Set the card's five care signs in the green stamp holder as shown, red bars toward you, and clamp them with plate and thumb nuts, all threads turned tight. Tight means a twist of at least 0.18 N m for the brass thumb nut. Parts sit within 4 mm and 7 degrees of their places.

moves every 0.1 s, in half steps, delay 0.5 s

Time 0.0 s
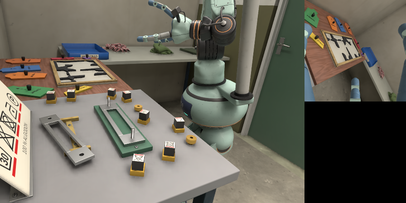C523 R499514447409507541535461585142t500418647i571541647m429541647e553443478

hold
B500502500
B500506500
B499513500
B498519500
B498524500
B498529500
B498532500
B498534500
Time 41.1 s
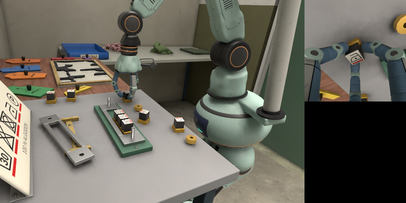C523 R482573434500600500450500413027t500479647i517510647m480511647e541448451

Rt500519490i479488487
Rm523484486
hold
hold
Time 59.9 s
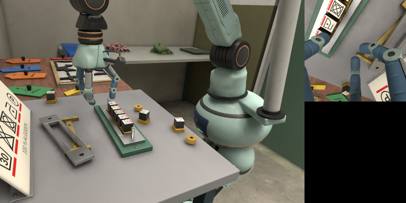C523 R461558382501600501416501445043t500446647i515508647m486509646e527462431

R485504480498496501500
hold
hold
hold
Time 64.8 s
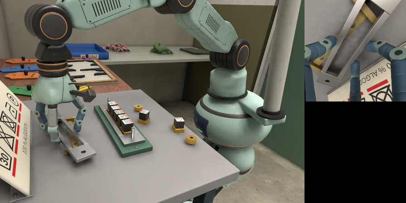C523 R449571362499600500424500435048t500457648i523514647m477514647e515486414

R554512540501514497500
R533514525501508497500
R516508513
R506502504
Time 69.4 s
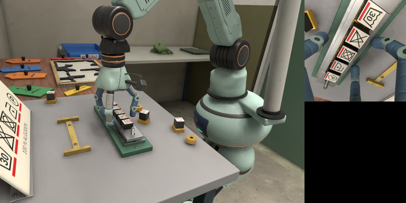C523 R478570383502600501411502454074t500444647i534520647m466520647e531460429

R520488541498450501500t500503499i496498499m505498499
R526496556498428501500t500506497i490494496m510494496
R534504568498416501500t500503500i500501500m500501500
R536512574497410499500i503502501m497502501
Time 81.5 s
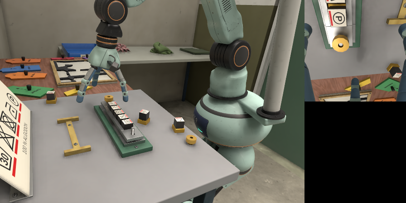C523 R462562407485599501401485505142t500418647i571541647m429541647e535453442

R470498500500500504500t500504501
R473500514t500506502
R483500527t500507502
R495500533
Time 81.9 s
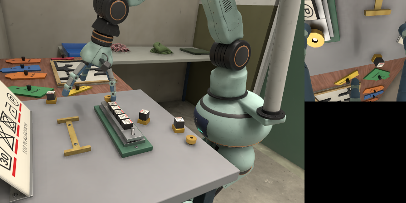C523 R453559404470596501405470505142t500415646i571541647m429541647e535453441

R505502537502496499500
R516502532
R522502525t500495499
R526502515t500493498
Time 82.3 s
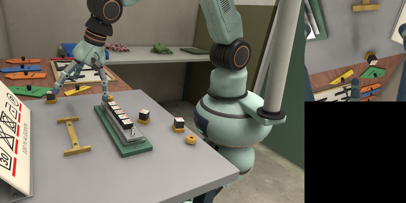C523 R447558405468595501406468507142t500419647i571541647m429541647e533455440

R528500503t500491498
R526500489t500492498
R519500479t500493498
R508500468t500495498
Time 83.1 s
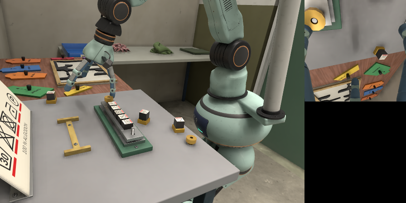C523 R453559412468595502405468504142t500417647i571541647m429541647e537451444

R473500499t500509503
R477500512t500511504
R482500525t500511504
R494502535t500507502
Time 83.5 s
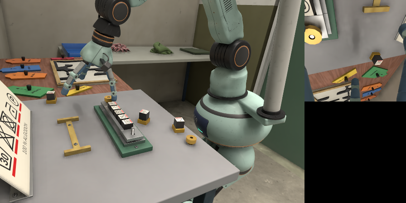C523 R453559405468595502405468504142t500410643i571541647m429541647e536453442

R503502538
R514500533t500498500
R521500524t500495499
R525500513t500493498
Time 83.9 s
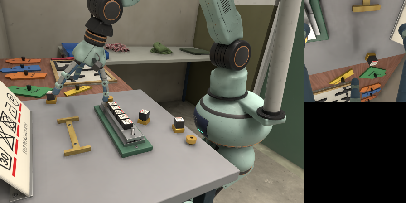C523 R447558404468595501406468506142t500419647i571541647m429541647e533455440

R527502501t500491497
R523500488t500491497
R518500477t500492497
R507500466t500494498
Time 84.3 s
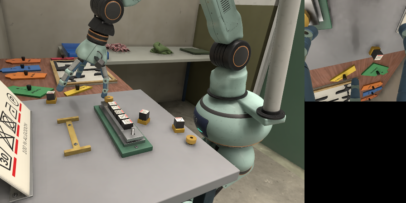C523 R448559412468595501406468505142t500426649i571541647m429541647e534454443

R498500464
R489500470t500502501
R489500481t500505502
R492500491t500507503
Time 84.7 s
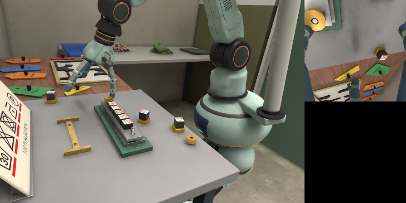C523 R453559412468595502405468504142t500418647i571541647m429541647e537451444

R497500497t500508503
Rt500508503
Rt500509503
Rt500509503
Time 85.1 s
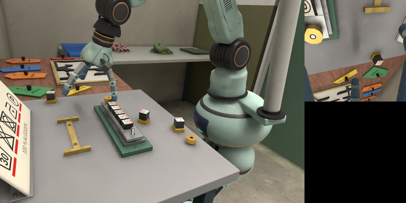C523 R453559405468595502405468504142t500411644i571541647m429541647e536453442

Rt500509503
Rt500509503
hold
Rt500509504
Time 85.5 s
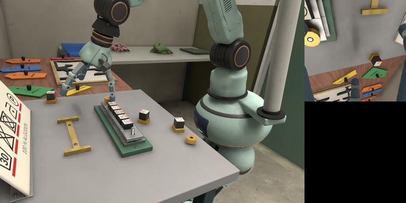C523 R453559404468595502405468505142t500414645i571541647m429541647e535453441

Rt500509504
Rt500510504
hold
hold
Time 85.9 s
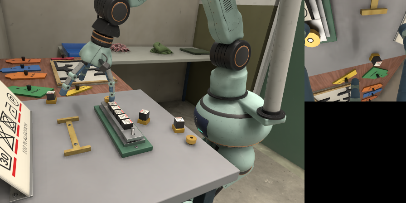C523 R453559404468595501405468506142t500416645i571541647m429541647e535453441

hold
hold
R497496503t500514501i491495500m509495500
R499490503502496499500t500513500i490494500m510494500
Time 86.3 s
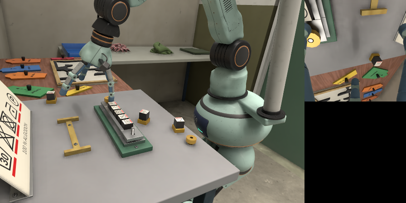C523 R453559404468595501405468506142t500417647i571541647m429541647e535453441

R511486500504492498500t500512500i491494500m509495500
R524488494506486498500t500510500i491495499m509495499
R544490485507480495500t500507500i491495500m509495500
R563494475508474492500t500505500i490495500m509495500
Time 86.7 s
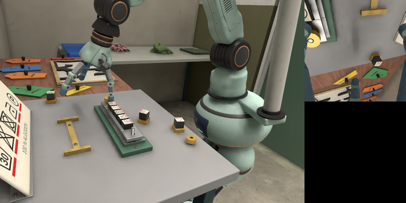C523 R453559404468595501405468506142t500418647i570541647m429541647e535453441

R577496467509468490500t500506500i490494500m510494500
R588498462508464488500t500507500i490494500m510495500
R594500461508464488500t500508500i490494500m510495500
R598500460508462488500t500508500i490494500m510494500
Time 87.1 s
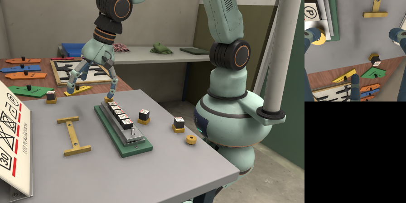C523 R456556403469595502405469499116t500433647i557533647m443533647e537452441

R599500457507462486500t500508500i490494500m510494500
R599502457507462486500t500509500i490494500m510494500
R597504458505460487500t500508500i489494500m511494500
R599508457505460487500t500511500i490494500m511494500
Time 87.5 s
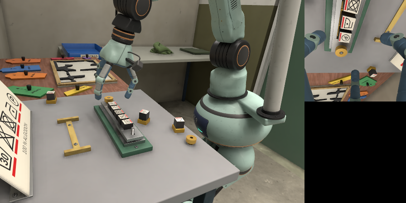C523 R474556395476597501406477475093t500441647i545526647m455526647e544449442

R597520458505460487500t500512500i495497500m505497500
R599532457503460486500t500512500i496498500m504497500
R592538460501462487500t500512500
R584540463502466488500t500508498i488493496m512493496
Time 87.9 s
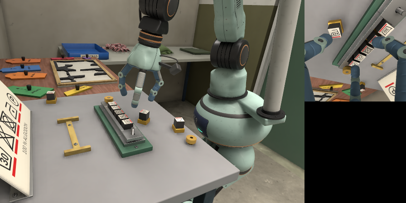C523 R496556386484599501416487447068t500451647i533519647m467519647e550446442

R572536469500472489500t500505500i499499500m501500500
R557530475499478492500
R538520486499484494500
R520508491500492496500
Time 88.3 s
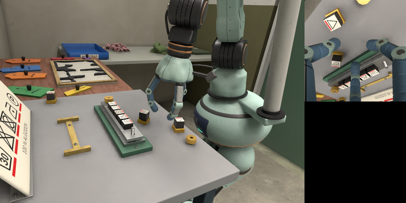C523 R517561377493600500434495425046t500466647i525515647m474515647e553446439

Ri501501500m499500500
R502500499
hold
hold
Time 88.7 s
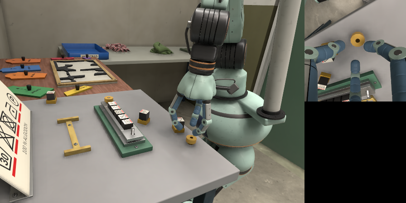C523 R531568371499600500450499413038t500472647i523513646m477513647e554448432

hold
R498506501
R498514501498498501500
R497524499
R499530498
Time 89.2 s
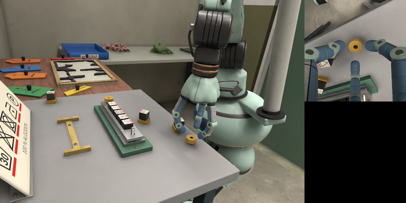C523 R533569370500600500452500412040t500472647i524514647m476514647e554448431

R500526500
R500514500
hold
hold
hold
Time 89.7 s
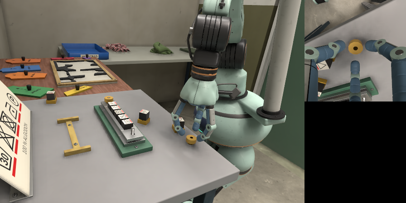C523 R532571370500600499453499412040t500472647i524514647m476514647e553449430

Rt500506500i496497500m505497500
hold
Rt500506500i495497500m505497500
Rt500506500i495498500m505497500
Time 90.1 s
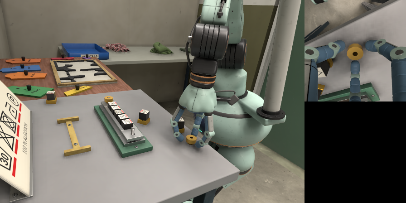C523 R532575370500600499453499412040t500472647i524514647m476514647e552450427

Rt500506500i495498500m505497500
Rt500501500i498499500m505497500
Rt500505498i494496497m507496497
Rt500510495i488492493m512493493
Rt500511495
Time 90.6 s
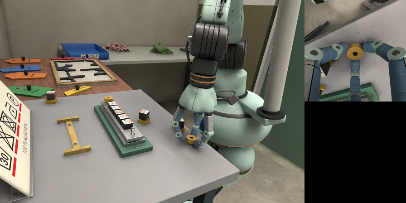C523 R532575370500600499453499412028t500479647i520511647m481511647e552450428

Ri488494494
hold
Rm512493494
Rm513493493
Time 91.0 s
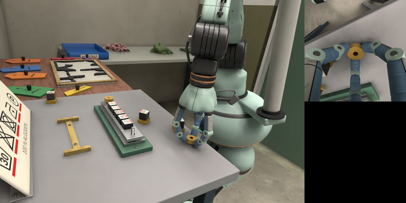C523 R532575370500600499453499412024t500481647i518510647m483510647e552450428

hold
Rt500510495i488493494
R498496501500498500500t500511495m514492493
R493490499500494500500
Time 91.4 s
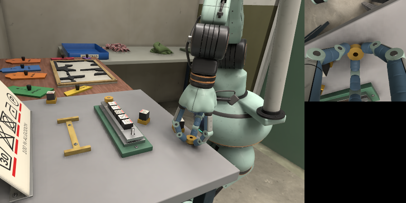C523 R532575370500600499453499412023t500482647i517510646m483510647e552450428

R476474495500482500500i487493493
R452452490500464500500
R428434485500442500500
R411430482500426500500t500511495i486492493m515491492
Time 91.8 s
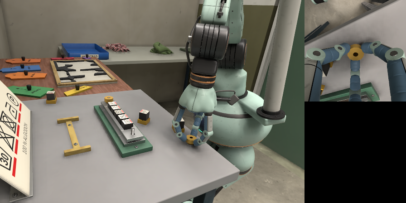C523 R532575370500600499453499412022t500482647i517510646m483510646e552450428

R399442478500416500500t500513494i485491492m517490491
R396466477501414502500
R404490480501422502500
R421508484501434502500
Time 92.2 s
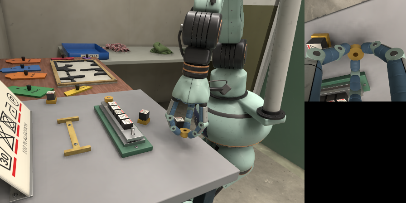C523 R525567369500600499471499404022t500482646i517510646m483510647e551449430

R443516490501450502500
R469512494500472500500
R488506497498488501500
hold
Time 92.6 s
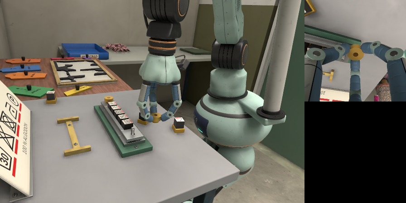C523 R504557364500600499531499405022t500482646i517510646m483510646e546452429

R500500500501500502500
hold
hold
hold
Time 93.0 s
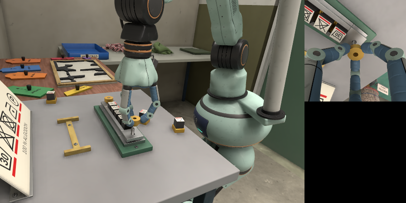C523 R493559362501600500559499419022t500482646i517510646m483510646e539457424

R500500500
R498502501
R498506501
R498508501
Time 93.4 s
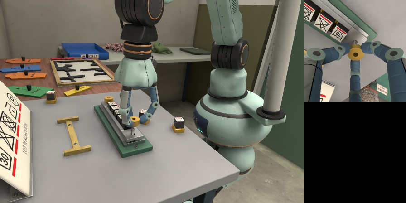C523 R493560362500600500559500419022t500482646i517510646m483510646e539457424

R498508501
R499510503
R501512502i485492492m517490490
R500512500
R500510500
R500510500
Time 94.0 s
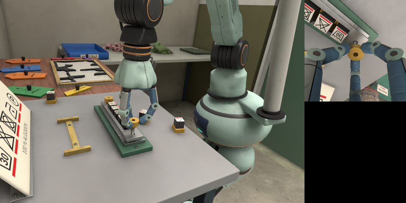C523 R493561362500600500559500419022t500482646i517510646m483510646e539458424

R500510500
R500508500
hold
hold
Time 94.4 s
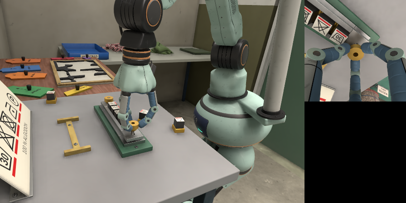C523 R493563363500600500559500419022t500482646i517510646m483510646e538458423

R500502500499524498500
R500502500499552498500
R500502500500580500500
R500502500500600500500
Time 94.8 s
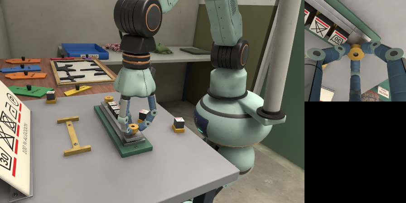C523 R493565363500600500559500419022t500483646i517510646m483510646e538459423

R500502500500608500500i483493492m516489491
R499500498500608500500
R499500498500610500500
R499502498500608500500
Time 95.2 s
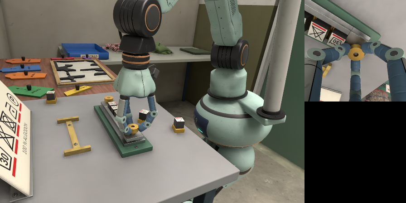C523 R493565363500600499544499410022t500483646i517510646m484510646e538459423

R497502499500608500500
R497500499500610500500
R497502499500610500500
R497502499500608500500
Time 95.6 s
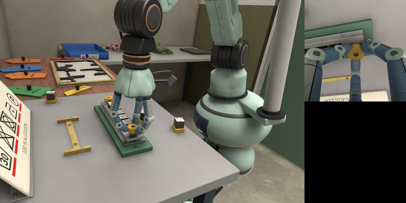C523 R493565363500600500468500405022t500482646i517510646m484510646e538459423

R498502501500610500500
R498502501500610500500
R498502501500610500500
R498502501500608500500
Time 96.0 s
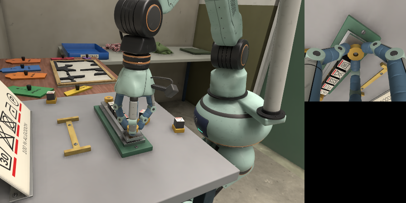C523 R493565362500600500409500458022t500482646i517510646m484510646e538459422

R498502501500588500500
R498500501500566500500
R500500500500536500500
Ri484494493
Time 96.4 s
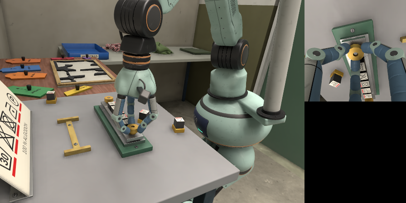C523 R493565362500600500407500537022t500482646i517510646m484510646e538459422

R500502500500502500500
hold
Rt500510496i488495495m512492494
Rt500503498i496498498m504497498
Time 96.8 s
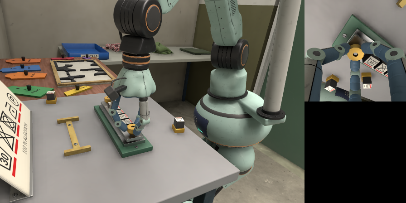C523 R493565362500600499449501586022t500482646i517510646m483509646e538459422

Rt500499500i501500500m499500500
Rt500497500i503501500m498501500
Rt500495500i504502500m496502500
Rt500488500i514508500m487508500
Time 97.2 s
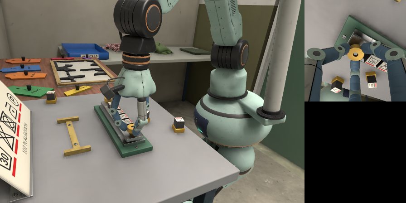C523 R493565362500600499455501589024t500481646i517510646m482510646e538459422

Rt500476500i523514500m477514500
Rt500469500i530518500m471517500
Rt500467501i531518500m471517500
Rt500462499i527515500m469518499
R499498503t500474499m478513499
R498496505503500501500t500487499i509505500
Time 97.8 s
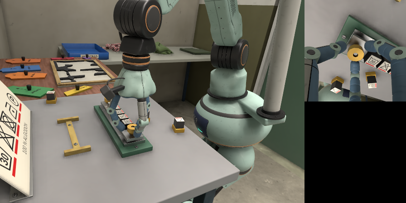C523 R493566362500600499454501589043t500472647i526515646m474515647e538459422

R495494509506500504500t500496499i506504499
R490492517511500506500t500498500
R486488523517500508500t500497499
R480482530520500511500t500499500
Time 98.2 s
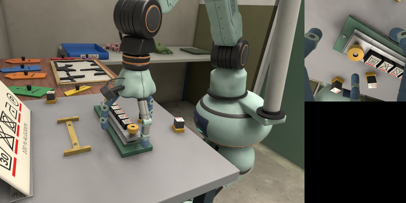C523 R493565362500600499454501589130t500426648i562536647m436537648e538459422

R477482532521500513500t500501500
R472482532521500513500i501500500
R467484530520500511500
R467488525517500508500
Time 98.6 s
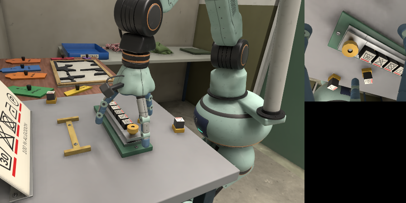C523 R491564365497600505455494589142t500418647i570541647m429541646e538459422

R470492522511500506500
R478496525
R485498526503500501500
R499498527t500504502
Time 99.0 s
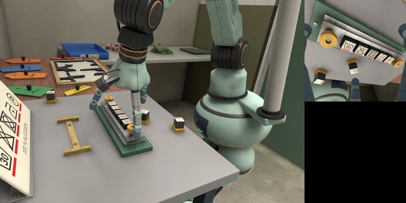C523 R486560372489597520456477587142t500418646i571541646m429541646e538459422

R513498525t500505502
R527500523502498499500t500504502
R538500516
R537502504t500497499
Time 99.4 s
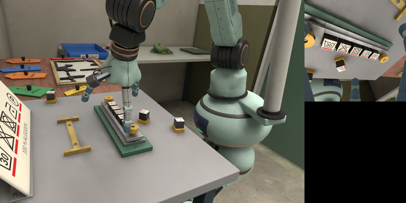C523 R480558378485595527457470585142t500415645i571541646m429541646e537460422

R532502493t500495498
R525502483t500492497
R518502475t500489496
R503502471t500489496
